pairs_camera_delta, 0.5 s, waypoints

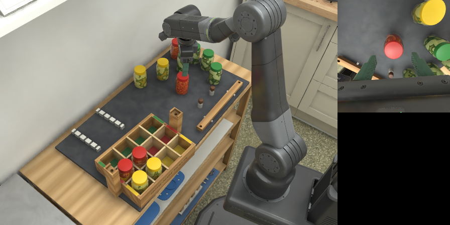R 60 -183 1334, -3 64 76, -7 -76 64, 72. Base. Camera 1056, 3 -64 -77

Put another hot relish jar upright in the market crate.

position x=-2 y=+32 z=+37 rotation rx=-0.1 ry=+0.0 rz=+0.0 grip=-8 | base forward=+0 left=+0 turn_left=+0.0
